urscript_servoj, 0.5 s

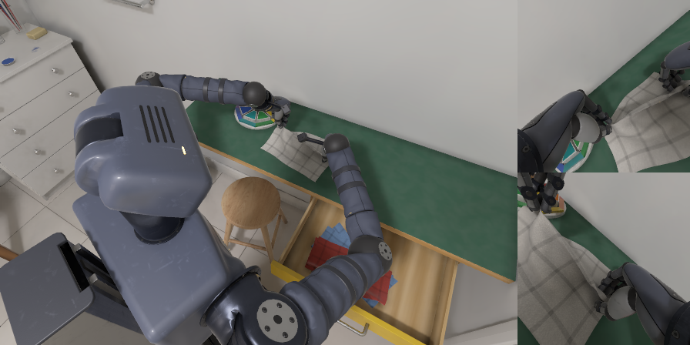R joints 62 8 -66 73 40 -61 33, 636 79 846, 2 10 -100, 88 47 6, 17, tips 15 31 124, 21 63 125, 4 63 125, -13 63 122, -27 65 109. L joints 82 57 -87 108 49 -68 70, 590 252 921, 6 -5 -100, -99 -17 -5, 0, tips 15 -37 125, 22 -50 126, 4 -49 125, -13 -47 121, -28 -49 109. Torso joints 648. Base. Camera 39 -277 1643, 38 47 -80, 74 -67 -5
servoj([1.0738, 0.1329, -1.1527, 1.2717, 0.6941, -1.0700, 0.5831]) # right
rq_move(210) # right
set_thumb([0.015, 0.031, 0.124]) # right
set_index([0.021, 0.063, 0.125]) # right
set_middle([0.004, 0.063, 0.125]) # right
set_ring([-0.013, 0.063, 0.122]) # right
set_little([-0.027, 0.065, 0.109]) # right
servoj([1.4313, 0.9910, -1.5161, 1.8929, 0.8620, -1.1852, 1.2222]) # left
rq_move(255) # left
set_thumb([0.015, -0.037, 0.125]) # left
set_index([0.022, -0.050, 0.126]) # left
set_middle([0.004, -0.049, 0.125]) # left
set_ring([-0.013, -0.047, 0.121]) # left
set_little([-0.028, -0.049, 0.109]) # left
set_torso([0.648])
set_base([0.000, 0.000, 0.0000])

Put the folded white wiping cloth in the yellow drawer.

servoj([1.0670, 0.1411, -1.1542, 1.2970, 0.6865, -1.0797, 0.5969]) # right
rq_move(225) # right
set_thumb([0.015, 0.035, 0.124]) # right
set_index([0.021, 0.059, 0.125]) # right
set_middle([0.004, 0.059, 0.125]) # right
set_ring([-0.013, 0.058, 0.122]) # right
set_little([-0.027, 0.060, 0.109]) # right
set_thumb([0.016, -0.051, 0.121]) # left
set_index([0.020, -0.042, 0.123]) # left
set_middle([0.004, -0.046, 0.124]) # left
set_ring([-0.013, -0.048, 0.122]) # left
set_little([-0.028, -0.050, 0.109]) # left
set_base([0.000, 0.000, 0.0001])
